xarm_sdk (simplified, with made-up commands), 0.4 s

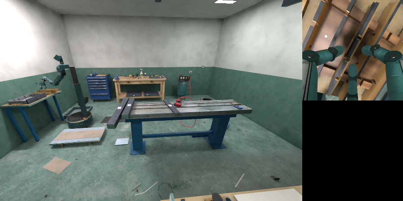R 493 -376 115, 25 -22 -94, -55 -83 5, 42, tips 0 -29 152, 25 15 153, -25 15 152. Base. Camera 28 2886 781, -57 -73 -38, -79 62 0
arm.set_servo_cartesian([493.0, -376.0, 115.3, 177.0, -19.1, -32.4])
arm.set_gripper_position(241)
arm.move_thumb(0.0, -29.2, 152.4)
arm.move_index(25.4, 14.7, 152.5)
arm.move_middle(-25.4, 14.6, 152.1)
base.move(0.0, 0.0, 0.0)

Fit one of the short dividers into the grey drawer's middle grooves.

arm.set_servo_cartesian([484.8, -386.7, 103.8, 176.0, -15.1, -32.1])
arm.set_gripper_position(242)
arm.move_thumb(0.0, -29.3, 152.4)
arm.move_index(25.5, 15.0, 152.5)
arm.move_middle(-25.4, 15.0, 152.1)
